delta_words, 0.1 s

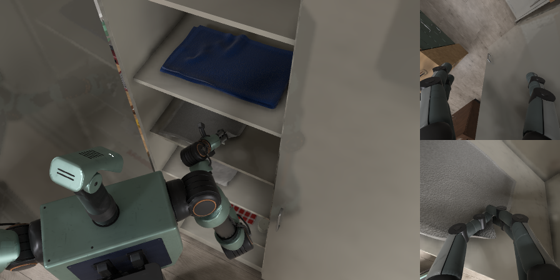R -42 1324 918, 36 58 73, 87 -49 -3, 0, tips 0 -5 146, 12 1 146, -12 10 148. L -698 1096 573, 0 100 0, 96 0 29, 126, tips 0 75 145, 12 -74 147, -12 -74 147. Camera 1691, -5 83 56, 100 6 0

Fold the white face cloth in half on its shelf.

R left 22 up 10 away 25 tipnear 2 ccw 7 tipright 4t500508497i500495498m500491497 L left 1
